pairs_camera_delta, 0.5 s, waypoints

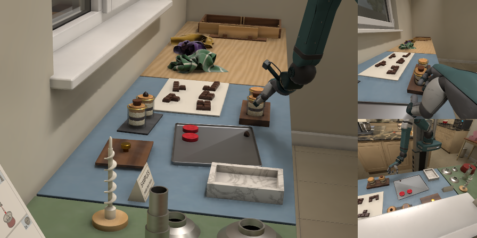R 241 -50 1884, -65 63 44, 31 -30 90, 16, tips 17 25 107, 17 69 108, 6 43 74. Camera 1439, 4 -94 -33

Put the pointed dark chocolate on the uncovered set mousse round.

position x=-14 y=+82 z=-37 rotation rx=+0.2 ry=-2.6 rz=+0.8 grip=+1 thumb thumb_x=+0 thumb_y=-1 thumb_z=-1 index index_x=+0 index_y=+0 index_z=+0 middle middle_x=+0 middle_y=+0 middle_z=+0
